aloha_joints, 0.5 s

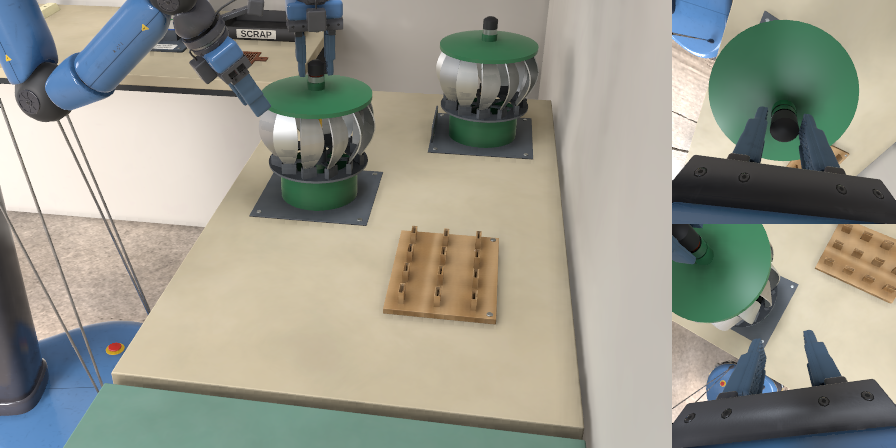R joints 21 9 123 22 -109 146, 512 -297 259, 46 21 -86, 42 -91 0, 46. L joints -33 56 46 0 -102 -51, 615 -136 255, 0 0 -100, 100 9 0, 39. Torso joints 803. Base. Camera 604 -1564 750, 3 87 -50, 100 -4 -1
[-0.582, 0.981, 0.810, 0.000, -1.789, -0.899, 0.41, 0.371, 0.162, 2.151, 0.392, -1.904, 2.544, 0.49, 0.803, 0.000, 0.000, 0.000]

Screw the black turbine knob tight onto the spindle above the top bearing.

[-0.582, 0.984, 0.802, -0.002, -1.785, 0.110, 0.41, 0.371, 0.162, 2.151, 0.392, -1.904, 2.544, 0.49, 0.803, 0.000, 0.000, 0.000]
